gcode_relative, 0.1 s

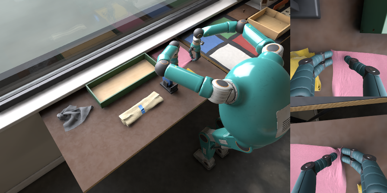R 555 -117 13, -1 0 -100, -100 0 1, 10, tips 0 -12 141, 12 15 144, -12 15 144. L 552 112 16, -1 -2 -100, 100 0 -1, 28, tips 0 23 144, 12 -23 146, -12 -22 146. Base. Camera -208 902 1119, 49 -34 -80, -59 -80 -2

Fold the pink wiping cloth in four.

T1 G91 G1 X1.4 Y0.5 Z-0.2 A0.0 B0.0 C0.0 S0.0
T1 M100 (thumb) 0.0 -0.5 1.2
T2 G91 G1 X0.4 Y0.8 Z-0.2 A0.0 B0.0 C0.0 S12.5
T2 M100 (thumb) 0.0 -10.0 -3.2
T2 M100 (index) 0.0 7.4 -2.0
T2 M100 (middle) 0.0 7.5 -2.0
